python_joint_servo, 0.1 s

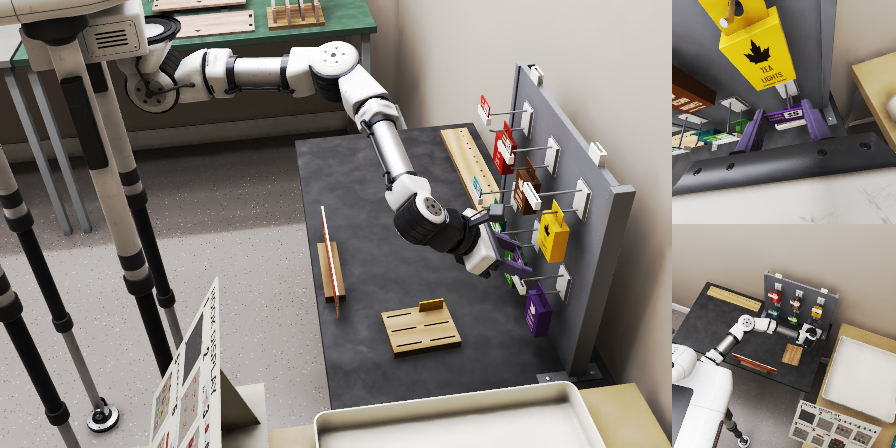R joints 18 96 111 74 -44 -76 86, 796 -496 955, 82 -5 -56, -15 -98 -13, 49. Torso joints 683. Base. Camera 289 -1301 1769, 17 76 -62, 97 -26 -5
arm.servo_j([0.309, 1.673, 1.933, 1.299, -0.765, -1.332, 1.500])
arm.gripper.move(0.049)
torso.move(0.683)
base.move(0.000, 0.000, 0.000)

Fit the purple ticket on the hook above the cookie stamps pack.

arm.servo_j([0.313, 1.663, 1.935, 1.280, -0.761, -1.322, 1.501])
arm.gripper.move(0.043)
